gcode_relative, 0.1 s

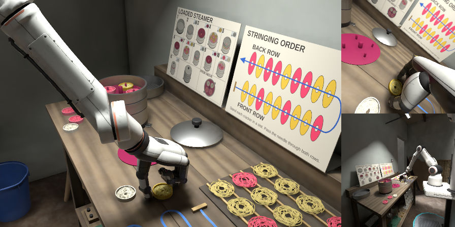R 549 -341 21, 0 0 -100, 99 -13 0, 43, tips 21 22 177, 21 111 178, 9 61 105, -14 57 94, -30 55 84. Base. Camera 97 -898 613, 59 67 -45, 75 -66 -1

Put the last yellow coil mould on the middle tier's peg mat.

G91 G1 X0.0 Y0.0 Z0.0 A0.0 B0.0 C0.0 S32.0
M100 (thumb) 0.0 5.0 0.0
M100 (index) 0.0 -5.0 0.0
